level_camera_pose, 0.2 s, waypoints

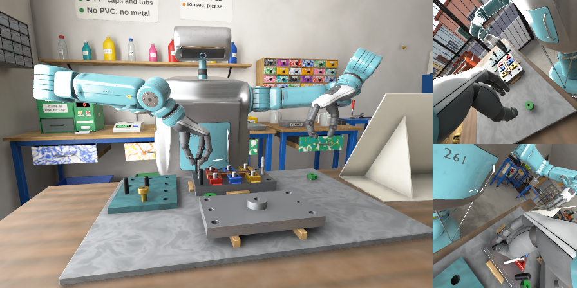R -58 178 657, 4 100 4, 90 -5 42, 2, tips 15 36 124, 24 51 125, 6 55 125. L 307 101 671, 0 100 0, 96 0 26, 41, tips 15 -18 124, 23 -74 126, 7 -74 125. Base. Camera 1136, 0 19 98, 100 0 0
R485545414504600504590495542002t500500500i500500500m500500500 L577525418500600500596500526041t500500500i500500500m500500500 B500500500

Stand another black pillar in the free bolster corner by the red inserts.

R485546414504600504590495542000t501510497i498496498m500496498 Lt499501500
